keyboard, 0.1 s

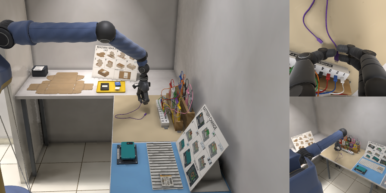R 15 948 1969, 1 100 3, -40 -2 92, 2, tips 0 -15 160, 15 6 159, -15 13 160. Base. Camera 1012, 1 42 91, 100 -3 0

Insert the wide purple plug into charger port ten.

> d1 r5 s2 q6 x2 index 0 -1 -1
